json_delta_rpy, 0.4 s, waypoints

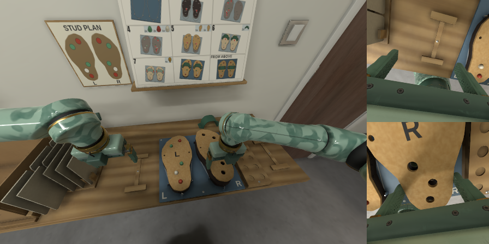R 421 -148 58, 0 0 -100, 17 -99 0, 93. L 386 222 138, 14 1 -99, 15 -99 1, 110. Base. Head 0 43. Camera 176 0 507, 74 0 -68, 0 -100 0

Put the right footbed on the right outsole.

{"right": {"position": {"x": -0.5, "y": 1.5, "z": -2.6}, "rotation": {"roll": 0.2, "pitch": -0.1, "yaw": 0.1}, "grip": 0.75}, "left": {"position": {"x": -0.1, "y": -0.3, "z": 0.1}}, "base": {"forward": 0.0, "left": -0.1, "turn_left": 0.0}, "head": {"pan": -0.1, "tilt": 0.0}}
